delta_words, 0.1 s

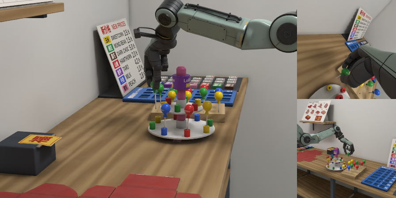R 15 329 1559, 0 100 0, -23 0 97, 21, tips 19 36 148, 31 75 150, 8 76 150, -14 52 68. Base. Camera 1324, 0 24 97, 100 2 0

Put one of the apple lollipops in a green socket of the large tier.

R left 3 up 4 near 26 ccw 9 close 15t500508498i499497499m500497499r500499501
